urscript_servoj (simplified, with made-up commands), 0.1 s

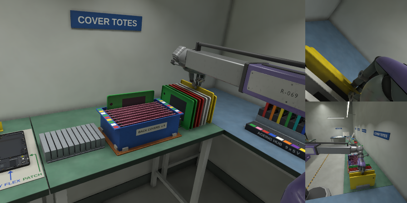R joints 9 88 309 -47 -88 82, 818 -271 187, -12 -16 -98, -2 -99 17, 0, tips 16 41 121, 23 55 121, 7 55 122, -8 28 68, -16 30 59. Torso joints 691. Base. Camera 50 597 539, 74 -55 -38, -57 -82 9
servoj([0.1636, 1.5406, 0.309, -0.8224, -1.5391, 1.4232])
rq_move(255)
set_thumb([0.016, 0.041, 0.121])
set_index([0.023, 0.055, 0.121])
set_middle([0.007, 0.055, 0.122])
set_ring([-0.008, 0.028, 0.068])
set_little([-0.016, 0.030, 0.059])
set_torso([0.691])
set_base([0.000, 0.000, 0.0000])

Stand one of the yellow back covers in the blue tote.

servoj([0.1453, 1.5652, 0.307, -0.9210, -1.5616, 1.4270])
set_thumb([0.017, 0.055, 0.115])
set_index([0.023, 0.051, 0.120])
set_middle([0.006, 0.049, 0.119])
set_ring([-0.008, 0.028, 0.065])
set_little([-0.016, 0.031, 0.058])
set_base([0.000, 0.000, -0.0001])
